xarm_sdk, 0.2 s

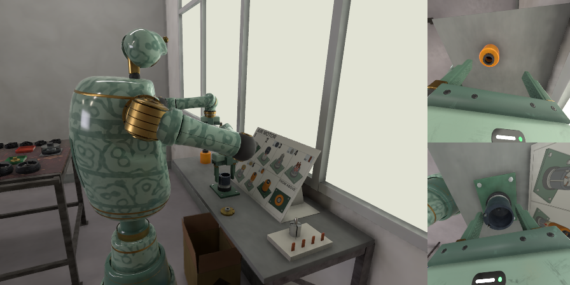R 416 32 926, 0 -1 -100, 100 7 0, 69. L 498 422 1019, 0 0 -100, 95 -31 0, 110. Base. Camera -45 -941 1404, 37 89 -28, 92 -38 1
right.set_servo_cartesian([415.7, 32.1, 926.0, 179.8, 0.3, 94.0])
right.set_gripper_position(537)
left.set_servo_cartesian([498.3, 422.4, 1019.3, 179.8, 0.2, 72.0])
left.set_gripper_position(850)
base.move(0.0, 0.0, 0.0)

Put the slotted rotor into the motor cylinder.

right.set_servo_cartesian([415.5, 32.3, 929.8, 179.8, 0.3, 94.0])
left.set_servo_cartesian([498.3, 422.3, 1019.5, 179.8, 0.1, 72.0])
base.move(-0.1, 0.0, 0.0)
